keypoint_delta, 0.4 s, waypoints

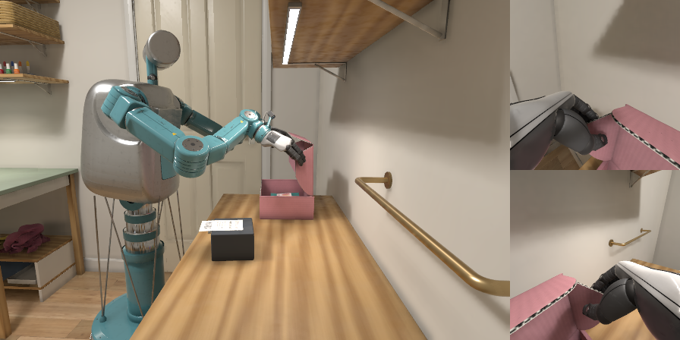R 150 160 1023, 66 70 26, 38 -2 -92, 13, tips 15 33 125, 21 60 126, 4 61 126. L 165 159 1319, 64 70 -33, -47 1 -88, 13, tips 15 -33 124, 21 -61 126, 4 -61 125. Base. Camera 378, 0 19 98, 100 0 0

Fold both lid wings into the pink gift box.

R497500513t500500500i500500500m500500499 L496501487503499504498499496t500500500i500500499m500500500 B500500500
